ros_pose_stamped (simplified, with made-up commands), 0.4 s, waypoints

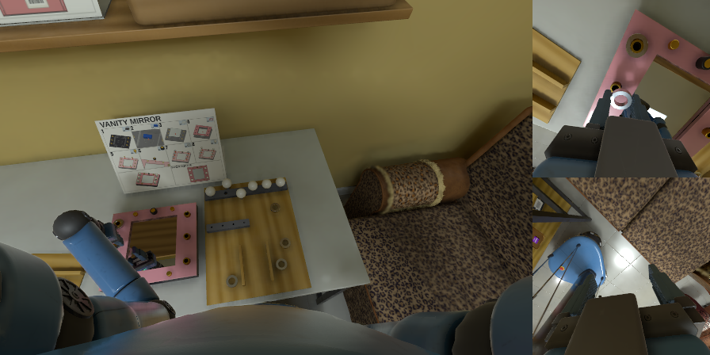R 32 -511 117, 0 0 -100, -40 -92 0, 94. L 329 520 86, 9 11 -99, 47 -88 -5, 36. Base. Camera 100 4 884, 54 3 -84, 5 -100 0
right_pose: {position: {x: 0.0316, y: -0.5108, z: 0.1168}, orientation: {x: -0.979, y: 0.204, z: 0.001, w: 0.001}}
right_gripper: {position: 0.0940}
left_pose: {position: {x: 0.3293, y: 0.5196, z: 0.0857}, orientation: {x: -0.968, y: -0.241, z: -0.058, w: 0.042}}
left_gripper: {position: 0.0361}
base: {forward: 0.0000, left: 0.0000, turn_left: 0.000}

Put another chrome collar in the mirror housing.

right_pose: {position: {x: 0.0314, y: -0.5111, z: 0.1166}, orientation: {x: -0.979, y: 0.204, z: 0.001, w: 0.001}}
left_pose: {position: {x: 0.3273, y: 0.5324, z: 0.0731}, orientation: {x: -0.968, y: -0.241, z: -0.059, w: 0.047}}
left_gripper: {position: 0.0004}
base: {forward: 0.0001, left: 0.0001, turn_left: 0.000}
